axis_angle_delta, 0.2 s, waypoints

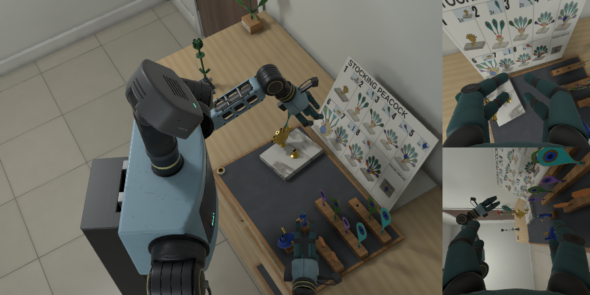R 327 61 216, 11 97 -20, 4 -21 -98, 112, tips 19 -66 131, 19 66 131, -19 66 131, -19 -66 131. L 373 467 262, 52 11 -85, 21 -98 0, 23, tips 18 20 131, 19 -20 131, -19 -20 131, -19 20 131. Base. Camera 310 -729 1669, -12 61 -78, 99 2 -14

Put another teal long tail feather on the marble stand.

right position: 0.0 0.0 0.0; index: 0.0 0.0 0.0; middle: 0.0 0.0 0.0; ring: 0.0 0.0 0.0
left position: 4.3 -4.6 -0.7; rotation: 0.02 -0.13 -0.99 12.6; gripper: 2.4; thumb: 0.0 0.0 0.0; index: 0.0 0.0 0.0; middle: 0.0 -0.1 0.0; ring: 0.0 0.1 0.0
base: 0.0 0.0 0.0
